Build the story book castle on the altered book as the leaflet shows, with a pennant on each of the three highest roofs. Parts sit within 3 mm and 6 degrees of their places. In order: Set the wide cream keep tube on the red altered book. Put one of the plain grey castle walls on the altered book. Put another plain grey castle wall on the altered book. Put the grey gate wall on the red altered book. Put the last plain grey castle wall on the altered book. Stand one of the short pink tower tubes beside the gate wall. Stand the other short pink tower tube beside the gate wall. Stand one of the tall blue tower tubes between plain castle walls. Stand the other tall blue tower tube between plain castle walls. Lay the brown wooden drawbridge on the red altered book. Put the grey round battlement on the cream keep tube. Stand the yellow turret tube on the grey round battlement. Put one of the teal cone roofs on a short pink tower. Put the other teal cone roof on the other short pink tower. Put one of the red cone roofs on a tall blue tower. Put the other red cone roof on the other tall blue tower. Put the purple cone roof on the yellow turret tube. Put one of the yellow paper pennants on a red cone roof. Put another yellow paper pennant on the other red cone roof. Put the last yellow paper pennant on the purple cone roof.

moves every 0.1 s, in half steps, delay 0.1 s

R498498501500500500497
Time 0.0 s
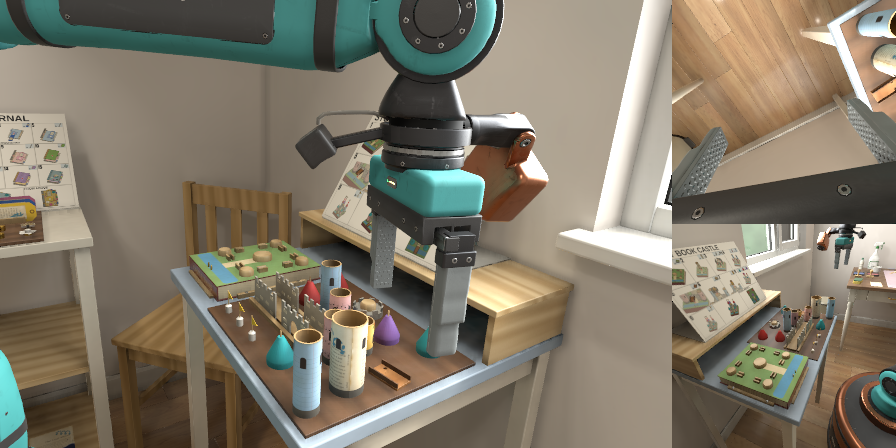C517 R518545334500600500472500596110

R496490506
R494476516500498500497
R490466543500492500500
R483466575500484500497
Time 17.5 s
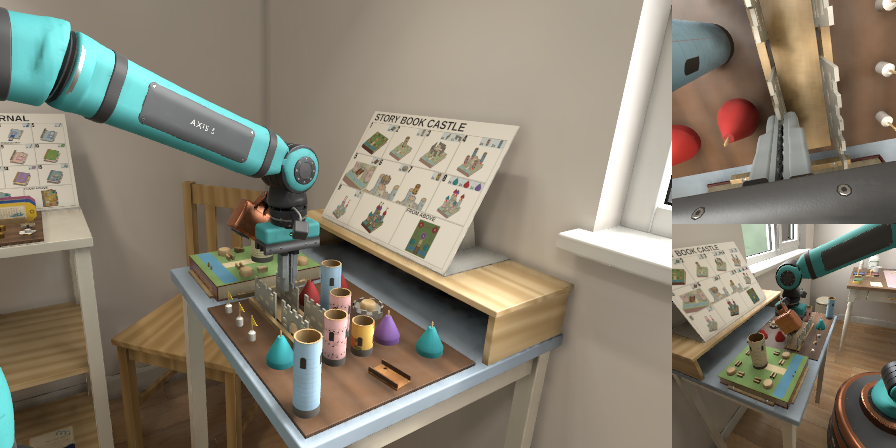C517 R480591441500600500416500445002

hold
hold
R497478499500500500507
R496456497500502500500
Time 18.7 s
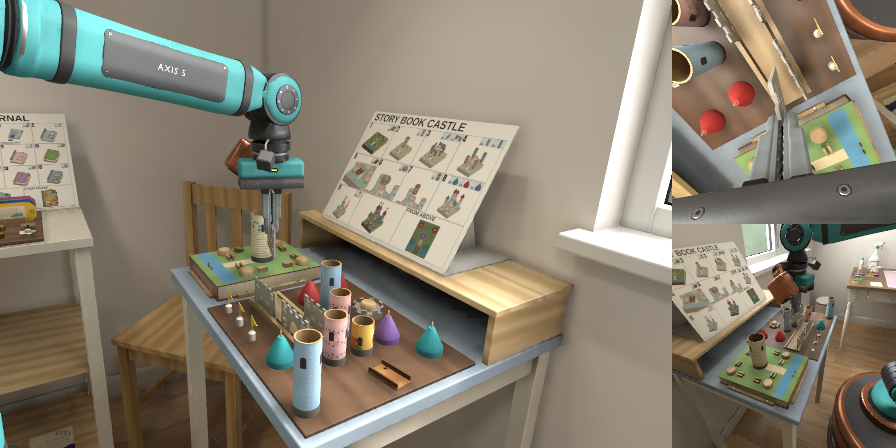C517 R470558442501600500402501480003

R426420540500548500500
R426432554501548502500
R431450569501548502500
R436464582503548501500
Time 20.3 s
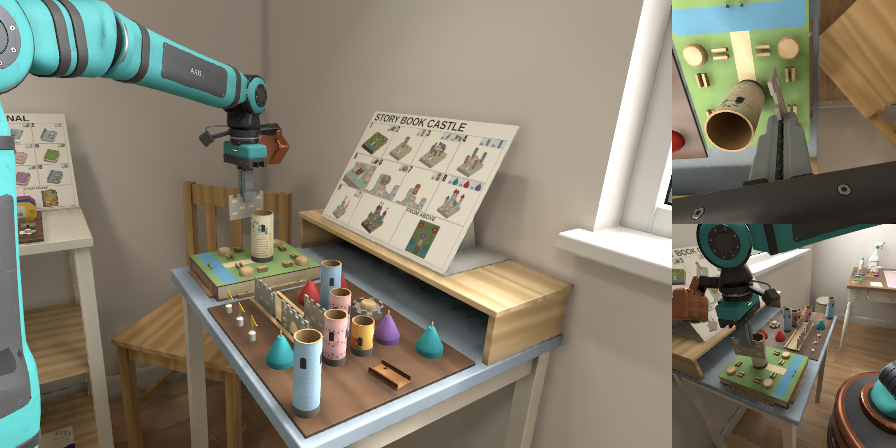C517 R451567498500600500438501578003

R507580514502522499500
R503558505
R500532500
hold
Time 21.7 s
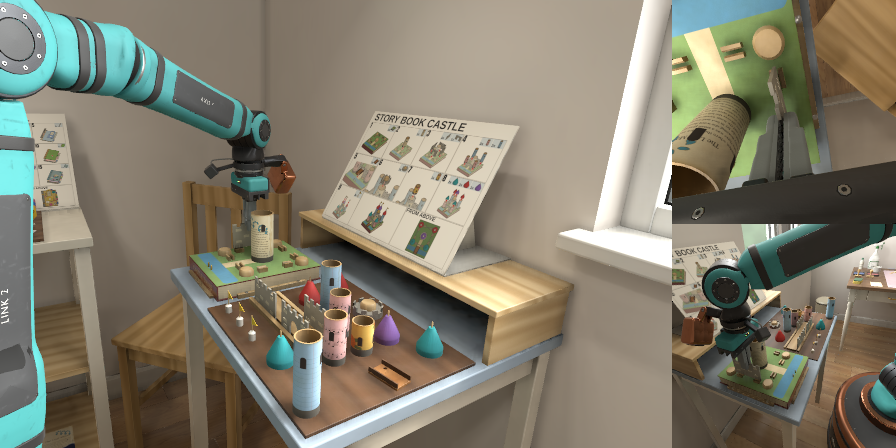C517 R452582500501600500445500584003

R499514498
hold
hold
hold
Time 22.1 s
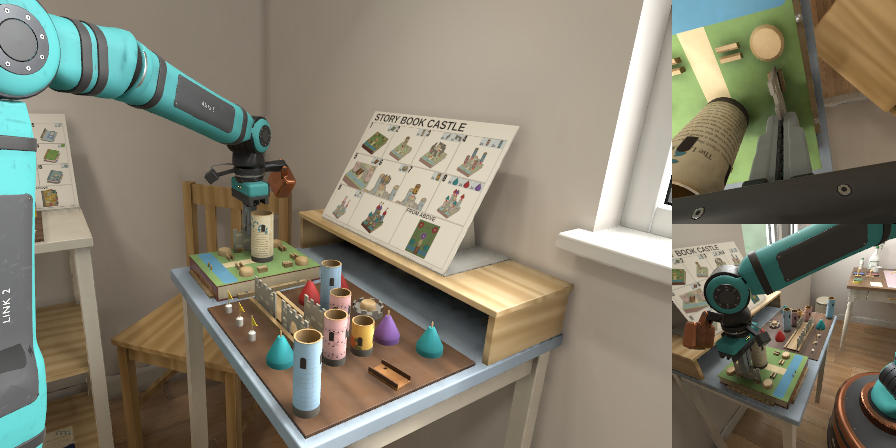C517 R452584500501600500445500584003

R498500496500500500509
R498498496500500500510
R498498496500500500506
hold
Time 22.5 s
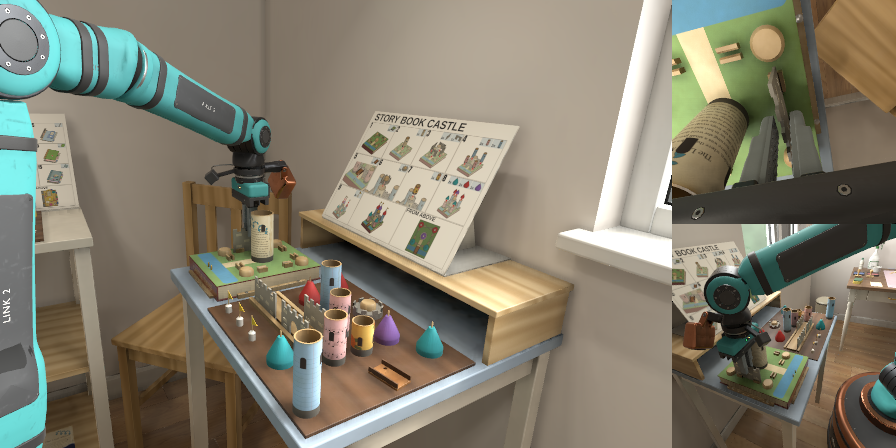C517 R452584500501600500445500584007

hold
hold
hold
hold
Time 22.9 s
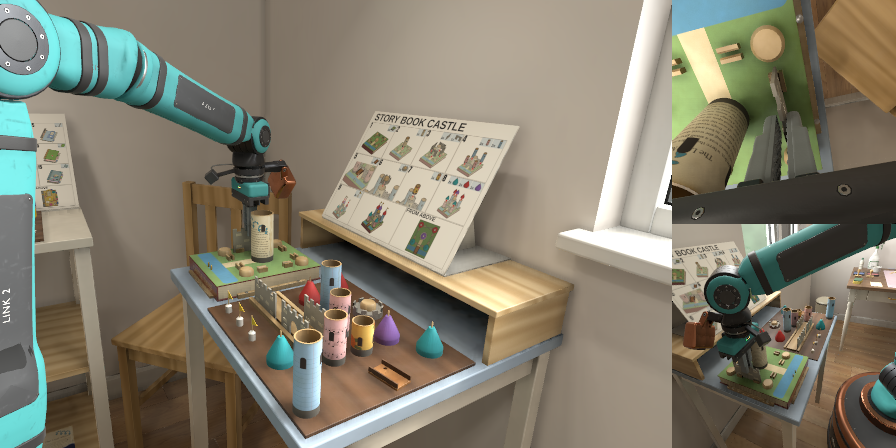C517 R452584500501600500445500584007

hold
hold
hold
hold
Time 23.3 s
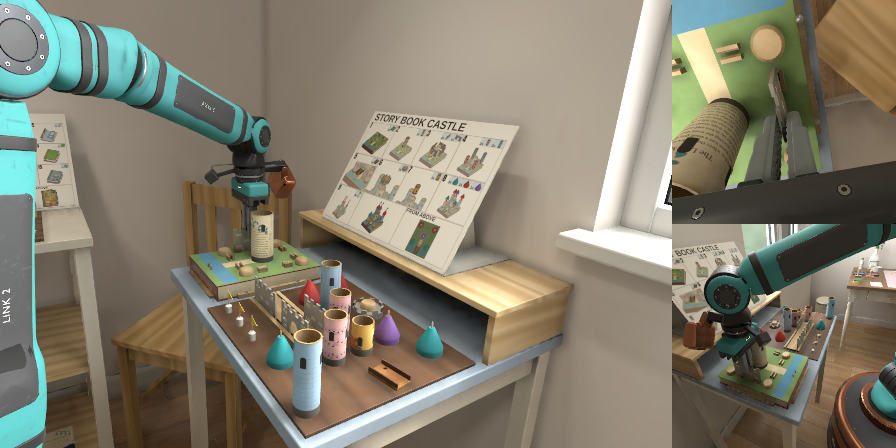C517 R452584500501600500445500584007

hold
R499494498500500500507
R499476498
R499454498
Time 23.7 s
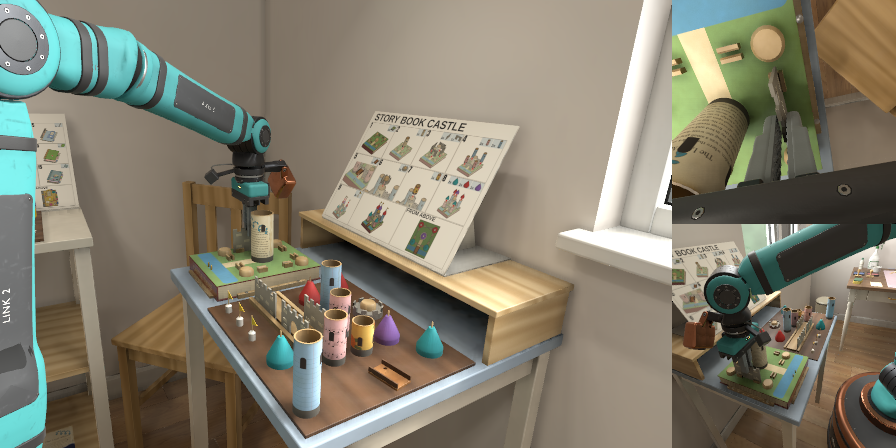C517 R452583500500600500445500584014

R500418496500494500500
R502394490500488500500
R505390478500474500500
R508402463500464500500
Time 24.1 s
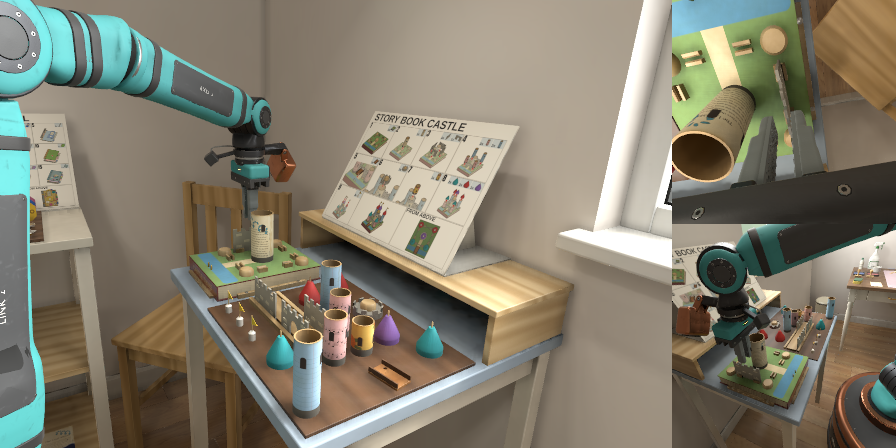C517 R453569499500600500441500580014

R513424445500454500500
R518444431500452500504
R521462421500452500500
R523474415500452500500
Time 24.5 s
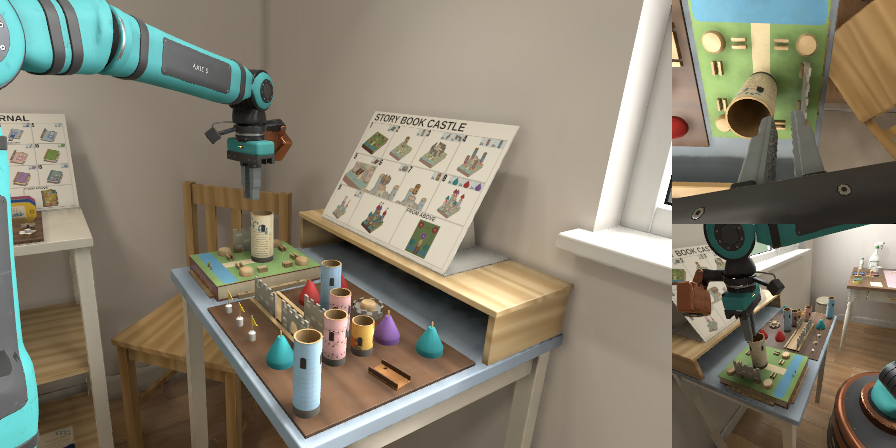C517 R455559489500600500421500562018

R524484413500452500500
R524490413500450500500
R525494410499452498500
R525498410497452499500
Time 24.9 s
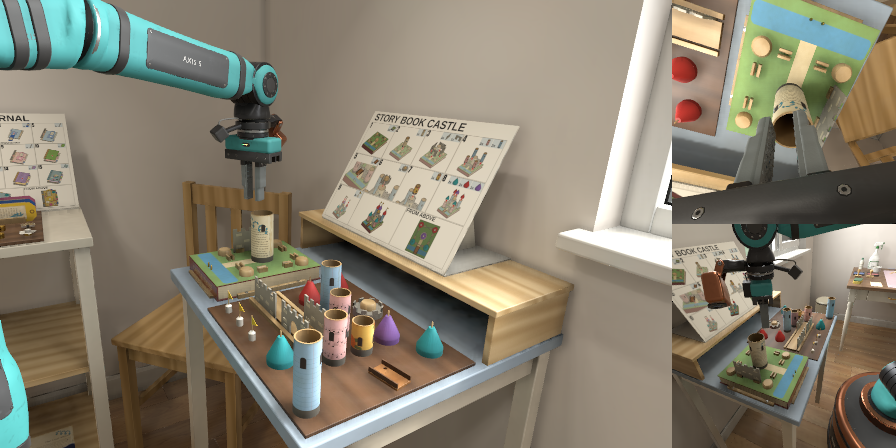C517 R459557475500600501407500537018

R525500410497452499500
R523502411498452501500
R524506413500452500500
R524510413500452500500
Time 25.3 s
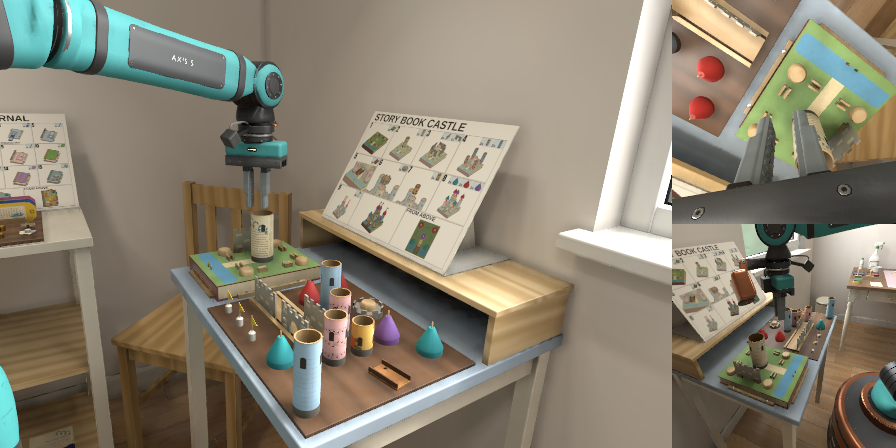C517 R464557460500600500401500511018

R524518413500452500500
R523526415497450499500
R521536421497452499500
R521546428499452498500
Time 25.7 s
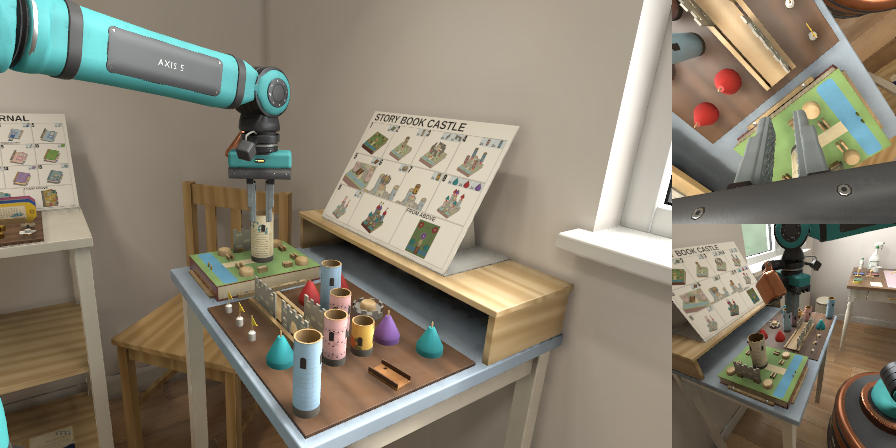C517 R468562447500600500402500482018

R517558438500452500500
R514568446500452500500
R509574460497454499500
R507574472499460498500
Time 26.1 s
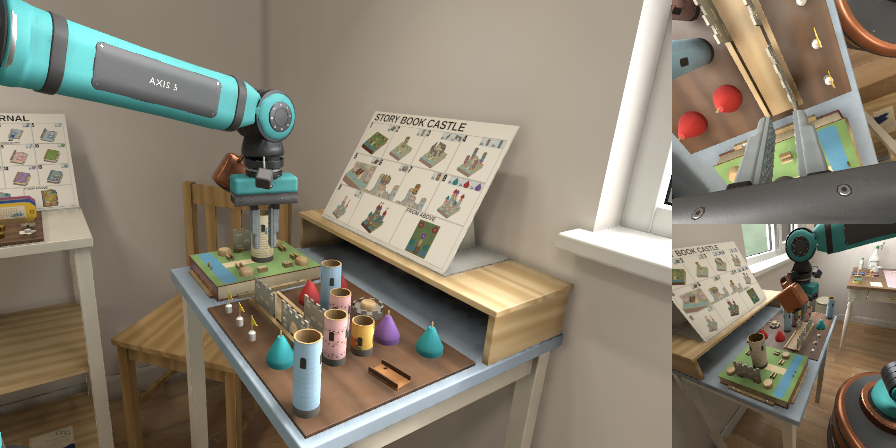C517 R470572437500600500410500456018

R503566483499472498500
R501552493500484500500
R500532496
hold
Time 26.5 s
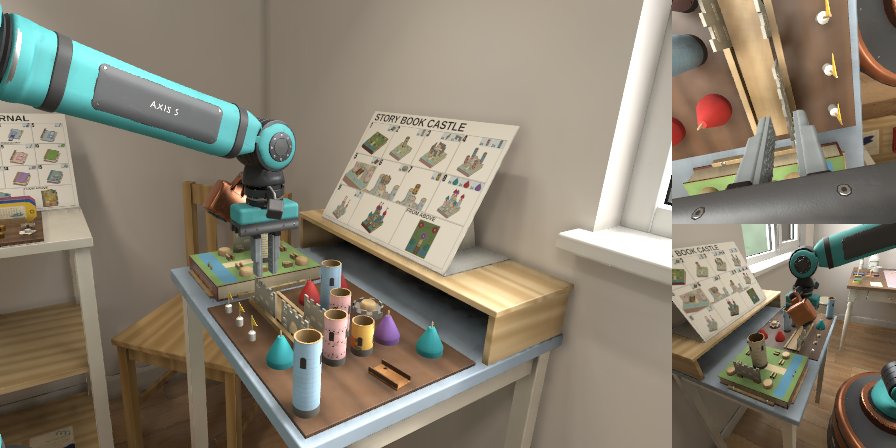C517 R471582435500600500416500445018

hold
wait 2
R497510499
R497522499
R497534499
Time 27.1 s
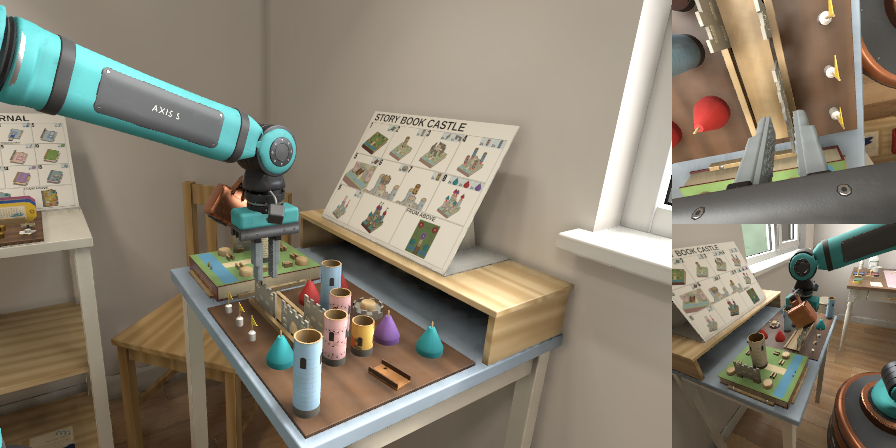C517 R471583435500600500416500445018

R497536499
R497532499
R499526498
R499514498
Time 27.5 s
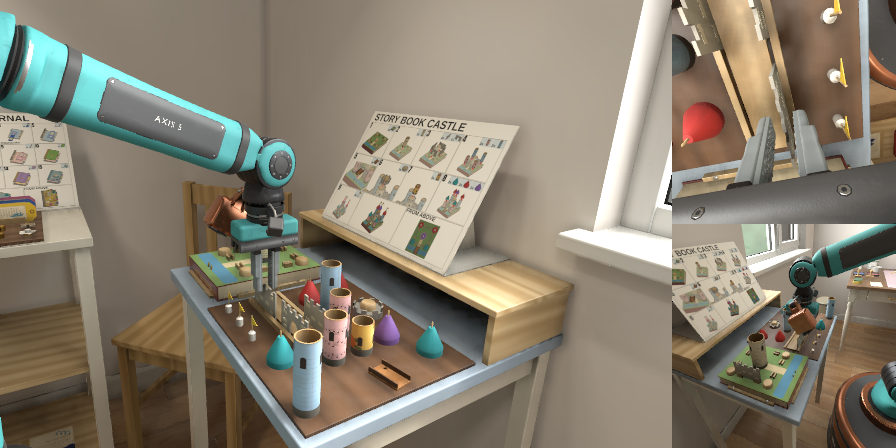C517 R471589435500600500416500445018

hold
hold
R497498499500500500497
hold
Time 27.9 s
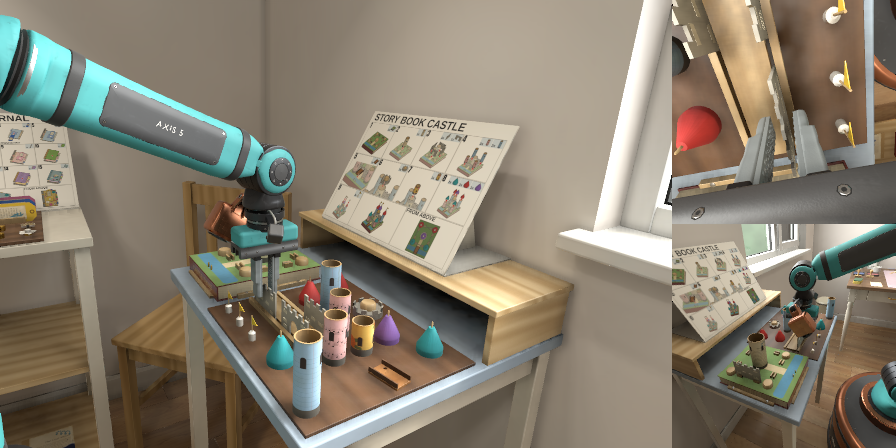C517 R471591435500600500416500445018

R499498498500500500497
hold
R500498500500500500497
hold
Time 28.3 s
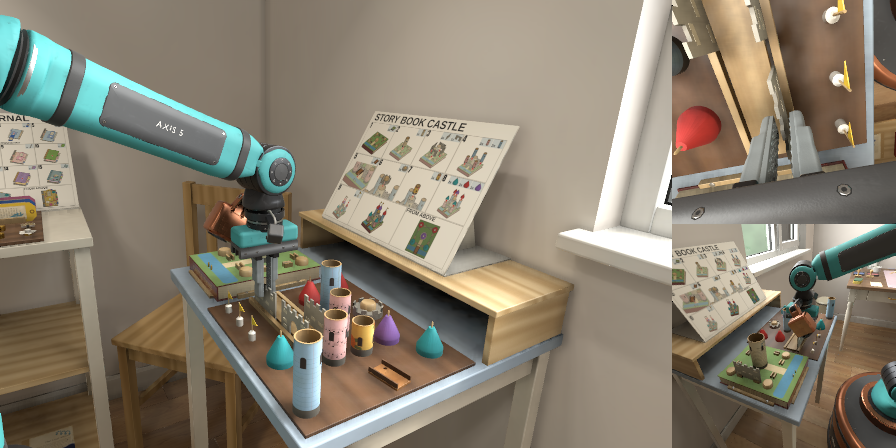C517 R471591435500600500416500445008

R498498501500500500497
hold
R499498498502500499497
hold
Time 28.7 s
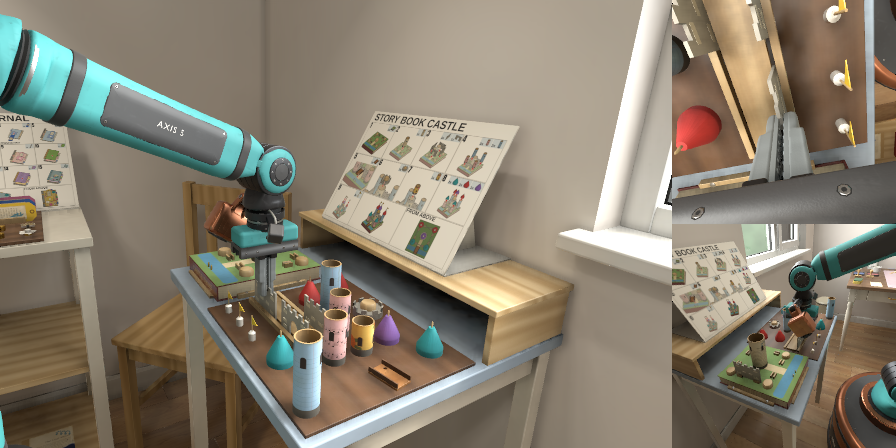C517 R471591435500600500416500445003

hold
R497498499500500500507
hold
hold
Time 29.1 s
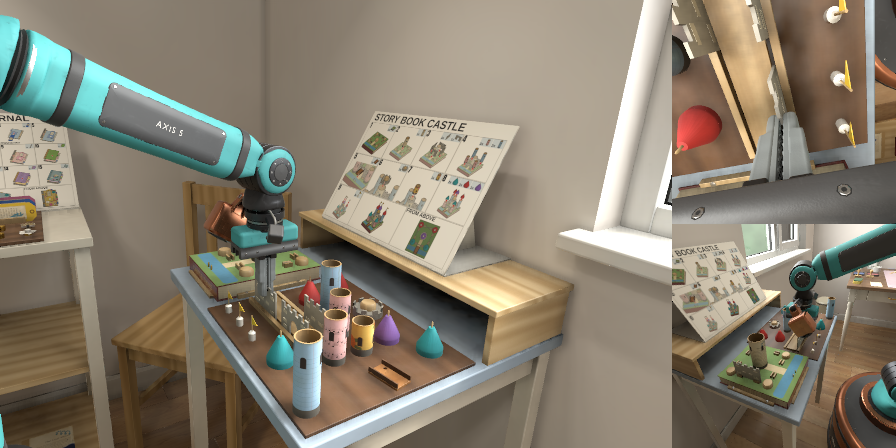C517 R471591435500600500416500445002

R499498498
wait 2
R499478498
R498456501
R498420505
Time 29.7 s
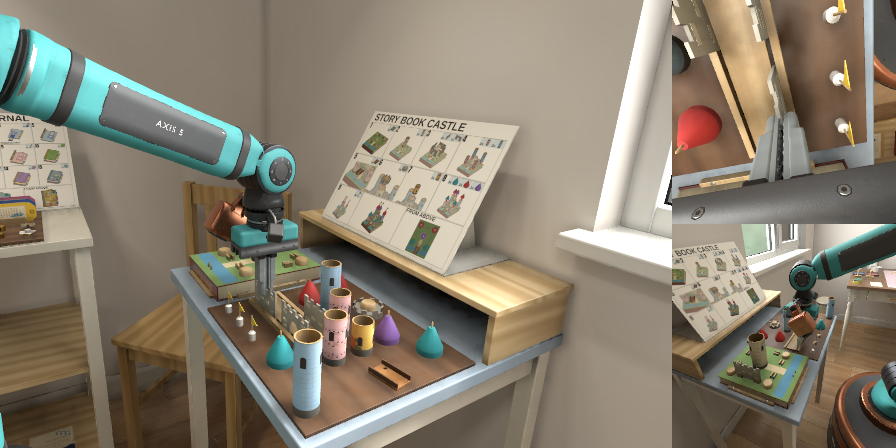C517 R471589435500600500416500445003

R499394512
R500378527
R501376544
R502386568
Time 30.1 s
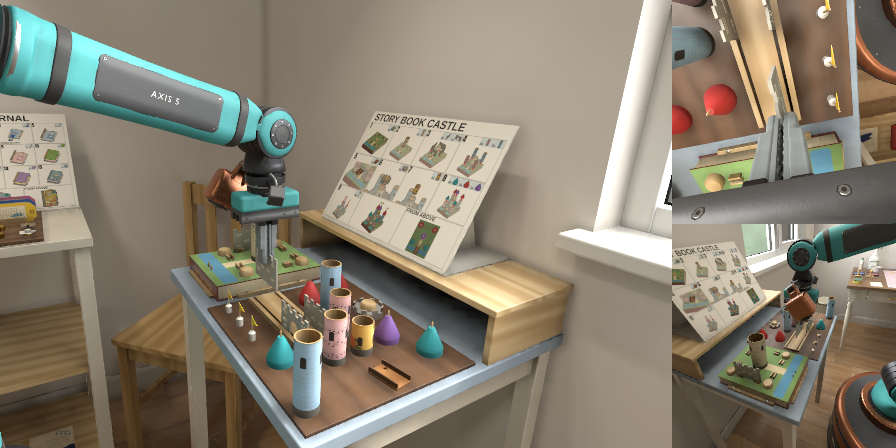C517 R471571439500600500416500445003

R505400589
R506420608
R507438619
R505456629
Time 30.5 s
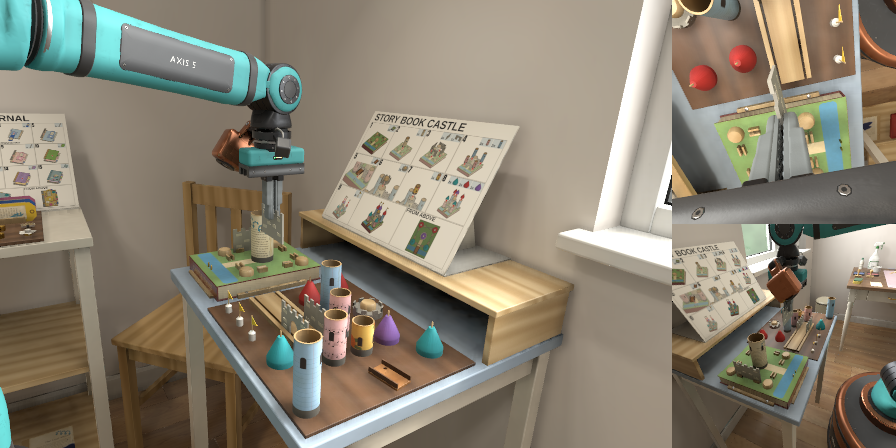C517 R472556455500600500416500445003

R507470632
R506482637
R508494636
R507510634
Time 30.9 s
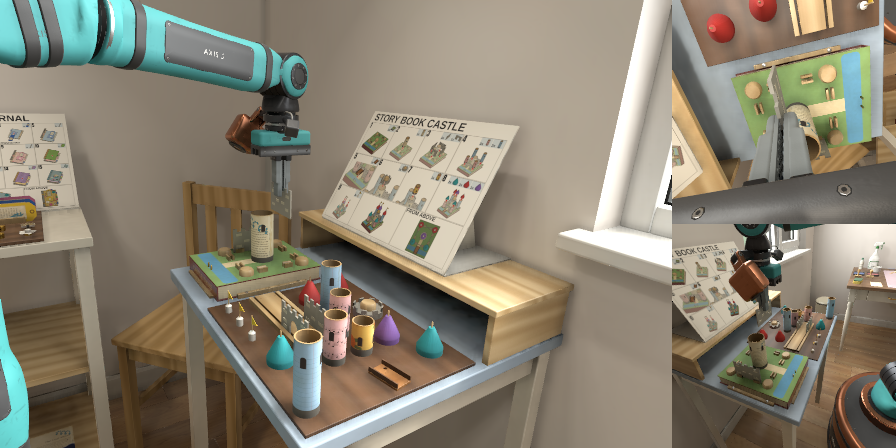C517 R474552477500600500416500445003

R507532624
R503566589
R503598552
R500612518
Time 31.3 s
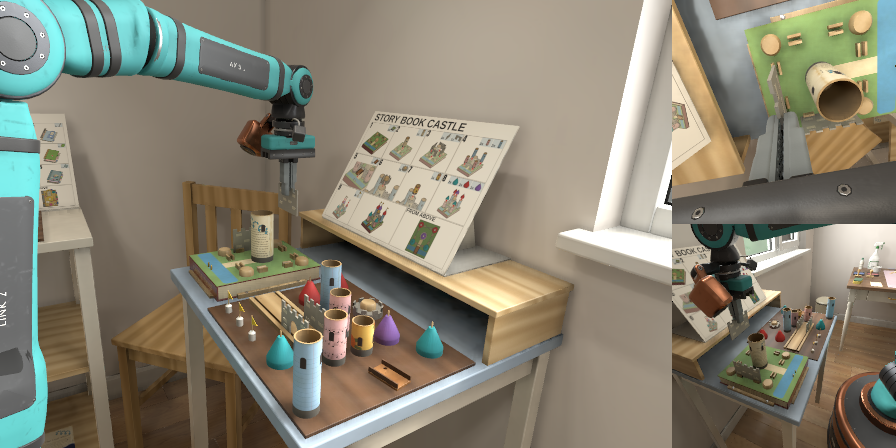C517 R475561495500600499416500445003

R499608503
R499584498
R499560498
R499532498
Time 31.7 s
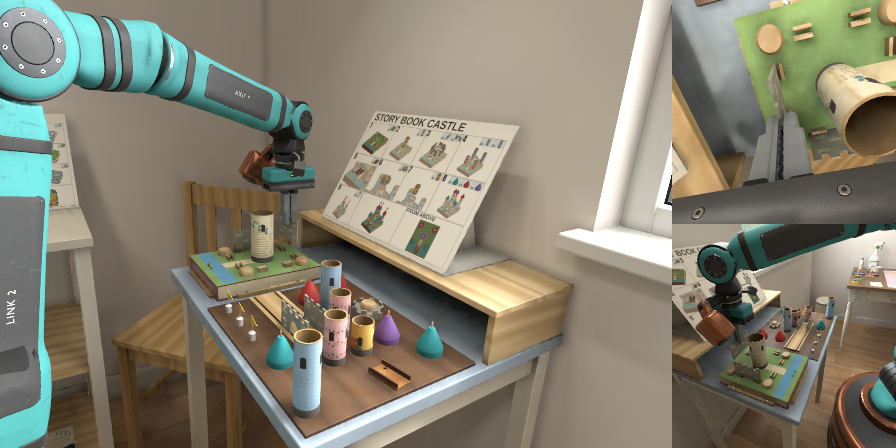C517 R475577495500600500416500445003

hold
hold
hold
R499500498
R501504497
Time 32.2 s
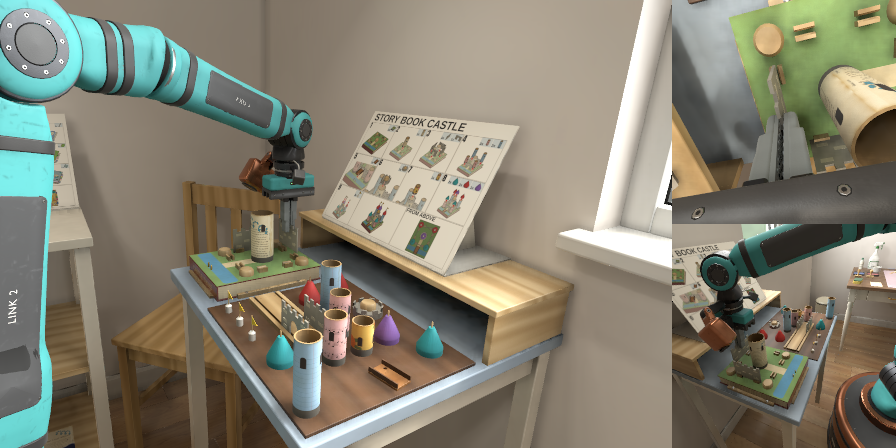C517 R475579495500600500416500445003

R501508497
R498512496
R498514496
R498516496
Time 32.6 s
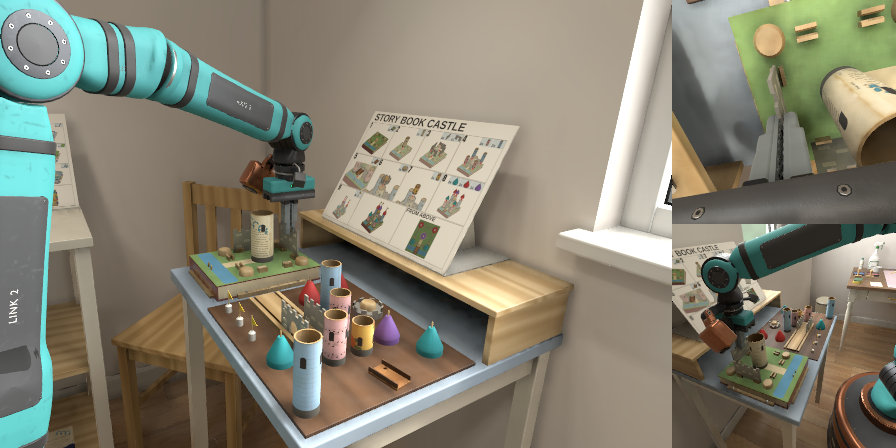C517 R475581495500600500416500445003

R499516498
R499514498
hold
R499502498
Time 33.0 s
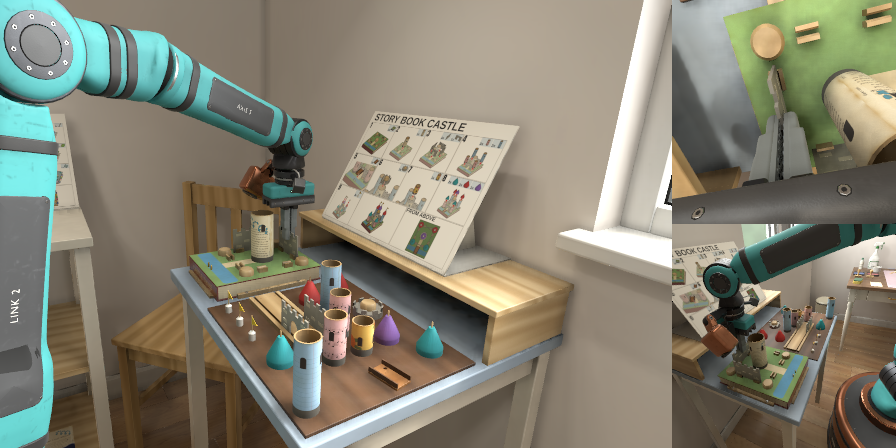C517 R475584495500600500416500445003

hold
hold
R499500498500500500509
R499498498500500500510
R499498498500500500506
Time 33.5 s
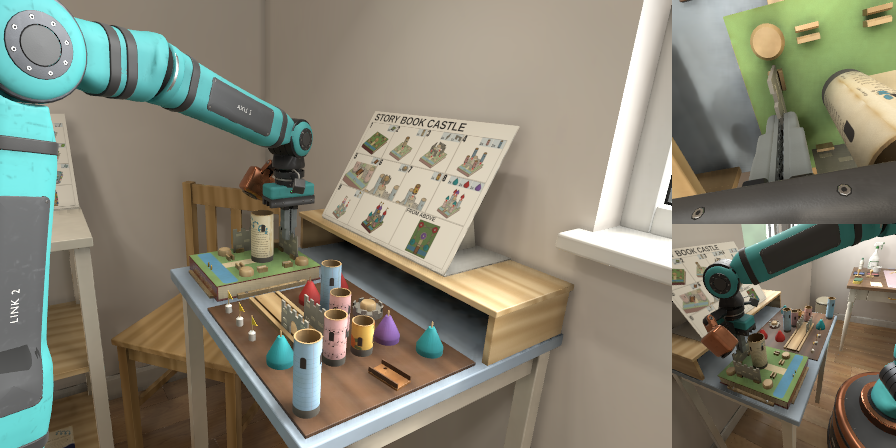C517 R475584495500600500416500445013

hold
hold
hold
hold
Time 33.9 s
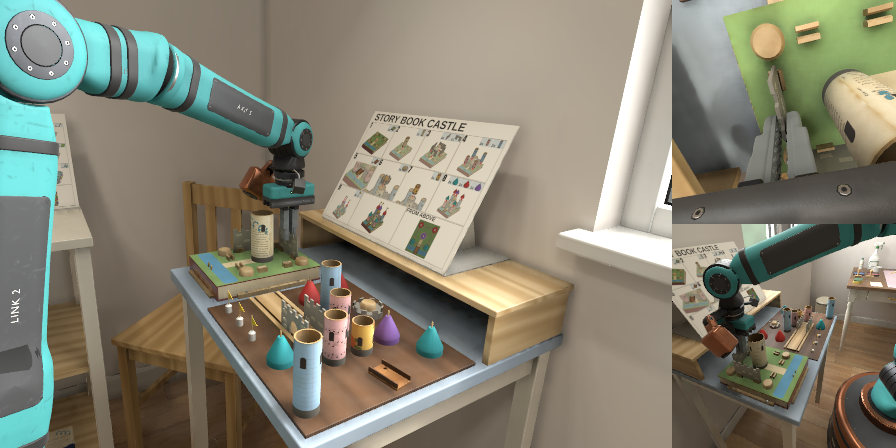C517 R475584495500600500416500445007

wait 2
R498494496502500499507
R498474496
R499452494
R500424478
